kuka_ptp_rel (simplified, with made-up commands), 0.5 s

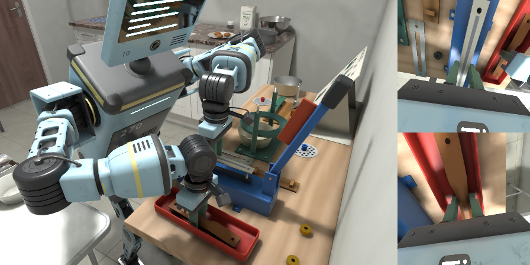R joints 129 34 -91 96 -85 92 -126, 541 -155 866, 0 0 -100, 14 -99 0, 27. L joints 153 9 -103 89 -61 83 -93, 481 -16 964, 1 0 -100, 21 -98 0, 23. Torso joints 304. Base. Camera 874 -506 1434, -58 62 -53, 74 68 -1

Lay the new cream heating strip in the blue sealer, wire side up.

R: PTP_REL {A1 -0.01, A2 0.05, A3 0.01, A4 0.03, A5 0.00, A6 -0.01, A7 -0.01}
R: GRIP(26.4)
L: PTP_REL {A1 -0.30, A2 -0.25, A3 -0.28, A4 0.44, A5 -0.28, A6 -0.60, A7 1.00}
L: GRIP(21.0)
